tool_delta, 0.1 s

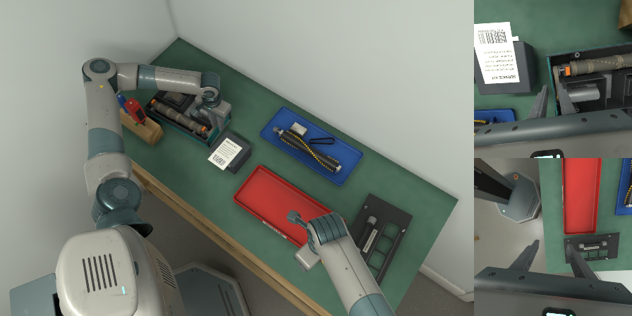R 138 1032 201, 0 100 0, 76 0 65, 72. L -162 1239 759, 0 100 0, -84 0 54, 24. Base. Camera 1297, -6 89 44, 100 7 0

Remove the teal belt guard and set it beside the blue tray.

R500500500 L501500500500500500476 B500500500
